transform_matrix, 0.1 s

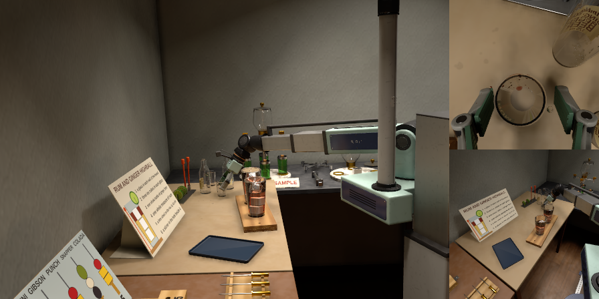R 690 512 48, 9 57 -82, 99 -16 0, 68. Base. Camera -1237 1023 614, 95 -26 -20, -28 -96 -6
matrix: 0.130 0.987 0.090 0.690 0.807 -0.158 0.569 0.512 0.576 -0.002 -0.817 0.048; gripper: 0.068
base: 0.000 0.000 0.000

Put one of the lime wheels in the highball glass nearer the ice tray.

matrix: 0.149 0.984 0.092 0.679 0.824 -0.176 0.538 0.501 0.546 -0.004 -0.838 0.084
